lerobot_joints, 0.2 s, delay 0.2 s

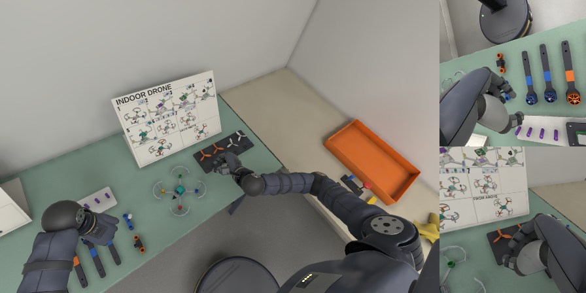R joints 38 31 -56 119 -1 -94 110, 557 -118 95, 45 30 -84, 70 -70 12, 7, tips 15 31 125, 15 62 125, 7 44 74, -10 40 66, -21 39 60. L joints 85 55 -87 86 95 -83 -125, 578 329 123, 56 12 -82, 72 42 55, 16, tips 15 -25 124, 15 -69 126, 7 -43 74, -10 -40 66, -21 -39 59. Torso joints 719. Base. Camera 303 214 845, 35 -44 -83, -61 -78 16
{"right_j1.pos": 38.1, "right_j2.pos": 31.0, "right_j3.pos": -55.9, "right_j4.pos": 118.7, "right_j5.pos": -0.9, "right_j6.pos": -93.9, "right_j7.pos": 109.7, "right_grip.pos": 7, "right_thumb_x.pos": 15.4, "right_thumb_y.pos": 31.1, "right_thumb_z.pos": 124.6, "right_index_x.pos": 15.3, "right_index_y.pos": 62.0, "right_index_z.pos": 125.1, "right_middle_x.pos": 6.6, "right_middle_y.pos": 43.8, "right_middle_z.pos": 73.9, "right_ring_x.pos": -9.6, "right_ring_y.pos": 39.9, "right_ring_z.pos": 66.0, "right_little_x.pos": -21.0, "right_little_y.pos": 39.1, "right_little_z.pos": 59.5, "left_j1.pos": 84.7, "left_j2.pos": 54.6, "left_j3.pos": -86.9, "left_j4.pos": 86.3, "left_j5.pos": 94.5, "left_j6.pos": -83.3, "left_j7.pos": -124.7, "left_grip.pos": 16, "left_thumb_x.pos": 14.9, "left_thumb_y.pos": -25.3, "left_thumb_z.pos": 123.8, "left_index_x.pos": 15.4, "left_index_y.pos": -68.5, "left_index_z.pos": 125.8, "left_middle_x.pos": 6.7, "left_middle_y.pos": -43.5, "left_middle_z.pos": 74.1, "left_ring_x.pos": -9.9, "left_ring_y.pos": -40.1, "left_ring_z.pos": 66.0, "left_little_x.pos": -21.0, "left_little_y.pos": -38.8, "left_little_z.pos": 59.3, "t1.pos": 719.1, "forward.pos": 0.0, "left.pos": 0.0, "turn_left.pos": 0.0}

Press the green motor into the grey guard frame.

{"right_j1.pos": 34.7, "right_j2.pos": 39.5, "right_j3.pos": -50.1, "right_j4.pos": 117.0, "right_j5.pos": 6.8, "right_j6.pos": -84.1, "right_j7.pos": 110.3, "right_grip.pos": 7, "right_thumb_x.pos": 15.2, "right_thumb_y.pos": 31.2, "right_thumb_z.pos": 124.6, "right_index_x.pos": 14.9, "right_index_y.pos": 62.0, "right_index_z.pos": 125.1, "right_middle_x.pos": 6.6, "right_middle_y.pos": 43.5, "right_middle_z.pos": 74.0, "right_ring_x.pos": -9.7, "right_ring_y.pos": 39.8, "right_ring_z.pos": 65.6, "right_little_x.pos": -21.6, "right_little_y.pos": 39.1, "right_little_z.pos": 59.6, "left_j1.pos": 84.6, "left_j2.pos": 54.6, "left_j3.pos": -86.9, "left_j4.pos": 86.3, "left_j5.pos": 94.5, "left_j6.pos": -83.2, "left_j7.pos": -124.7, "left_grip.pos": 16, "left_thumb_x.pos": 15.0, "left_thumb_y.pos": -25.4, "left_thumb_z.pos": 123.9, "left_index_x.pos": 15.3, "left_index_y.pos": -68.3, "left_index_z.pos": 125.8, "left_middle_x.pos": 6.7, "left_middle_y.pos": -43.2, "left_middle_z.pos": 73.7, "left_ring_x.pos": -10.0, "left_ring_y.pos": -40.6, "left_ring_z.pos": 65.5, "left_little_x.pos": -20.7, "left_little_y.pos": -38.9, "left_little_z.pos": 59.3, "t1.pos": 719.7, "forward.pos": 0.0, "left.pos": 0.0, "turn_left.pos": 0.0}
